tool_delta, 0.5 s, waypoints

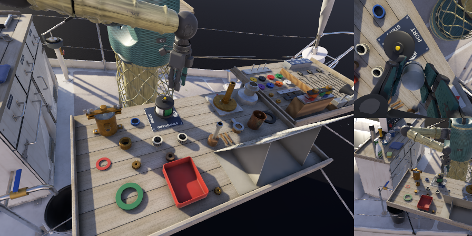R 54 447 650, 1 100 0, 49 0 87, 39. Base. Camera 629, 9 71 70, 99 -12 0

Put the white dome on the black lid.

R526453534500502479490 B500500500
